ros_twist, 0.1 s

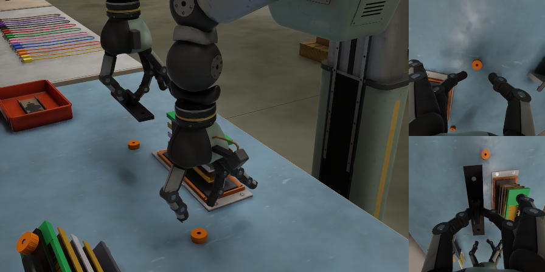R 534 0 178, 1 1 -100, -100 1 -1, 8, tips 0 -14 144, 23 79 145, 0 12 146, -23 83 143. L 529 252 71, 0 0 -100, 99 17 0, 40, tips 0 31 145, 23 -99 132, 0 -26 146, -23 -101 130. Base. Camera 813 776 488, -44 -78 -45, -87 50 -1

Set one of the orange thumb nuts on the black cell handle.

right_twist: {linear: {x: -0.206, y: 0.131, z: 0.021}, angular: {x: 0.00, y: 0.00, z: 0.00}}
right_gripper: {position: 0.000}
right_thumb: {thumb_x: 0.000, thumb_y: 0.000, thumb_z: 0.000}
right_index: {index_x: 0.000, index_y: 0.000, index_z: 0.000}
right_middle: {middle_x: 0.000, middle_y: 0.000, middle_z: 0.000}
right_ring: {ring_x: 0.000, ring_y: 0.000, ring_z: 0.000}
left_twist: {linear: {x: 0.002, y: -0.001, z: -0.096}, angular: {x: 0.00, y: 0.00, z: 0.00}}
left_gripper: {position: 0.039}
left_thumb: {thumb_x: 0.000, thumb_y: 0.011, thumb_z: 0.004}
left_index: {index_x: 0.000, index_y: 0.000, index_z: 0.000}
left_middle: {middle_x: 0.000, middle_y: -0.059, middle_z: 0.014}
left_ring: {ring_x: 0.000, ring_y: -0.016, ring_z: -0.017}
cmd_vel: {linear: {x: 0.000, y: 0.000}, angular: {z: 0.00}}
